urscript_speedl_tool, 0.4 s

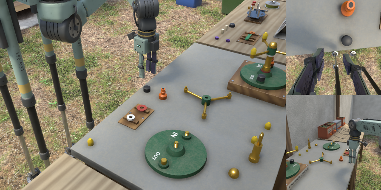R 12 550 927, 0 100 0, -64 0 -76, 43. Base. Camera 612, 0 58 81, 100 0 0

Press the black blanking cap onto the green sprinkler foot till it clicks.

speedl(in_tool([0.067, 0.081, 0.018, 0.00, 0.00, 0.00]), a=5)
rq_move(164)
set_base([0.000, 0.000, 0.000])
